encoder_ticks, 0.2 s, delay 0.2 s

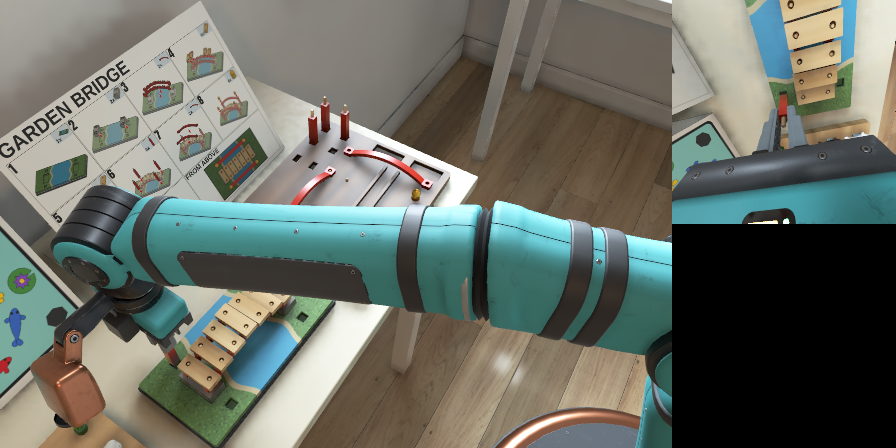R joints -6 12 92 0 76 -71, 770 68 100, 1 0 -100, -97 24 -1, 11. Camera 427 311 786, 22 -58 -79, -94 -35 -1
1985,2180,3096,2047,2910,1243,11

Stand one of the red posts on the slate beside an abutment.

1987,2181,3098,2047,2907,1242,0
